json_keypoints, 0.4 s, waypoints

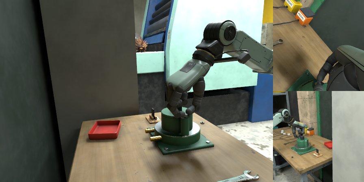R 690 154 916, 3 -10 -99, 96 27 0, 0, tips 22 42 129, 25 69 130, 8 53 79, -13 50 71. Camera 896 643 1110, -14 -97 -21, -99 15 -5
{"arm": {"points": [686.3, 166.1, 1035.6, 680.2, 151.0, 916.2, 699.4, 156.4, 916.2], "thumb": [21.9, 41.8, 128.8], "index": [24.7, 68.7, 130.3], "middle": [8.4, 52.6, 79.3], "ring": [-13.5, 50.4, 70.7]}}

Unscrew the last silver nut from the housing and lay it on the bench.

{"arm": {"points": [681.9, 163.4, 1034.5, 684.0, 147.5, 915.1, 697.6, 162.2, 915.1], "thumb": [23.0, 49.6, 124.8], "index": [25.5, 62.6, 127.1], "middle": [8.4, 53.6, 76.3], "ring": [-13.5, 51.4, 67.6]}}
